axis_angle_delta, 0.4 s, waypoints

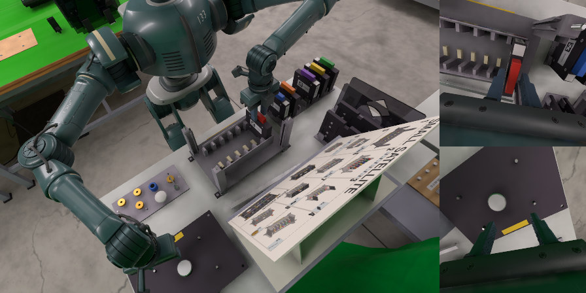R 544 -387 113, 0 0 -100, -27 -96 0, 62. L 359 82 152, 0 -1 -100, 1 100 -1, 28. Base. Camera 731 -255 763, -49 23 -84, 57 81 -11

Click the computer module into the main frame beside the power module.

right position: 0.0 0.0 -0.1
left position: -0.1 0.2 1.5; rotation: 0.19 0.12 0.97 0.7; gripper: 2.8
base: 0.0 0.0 0.0
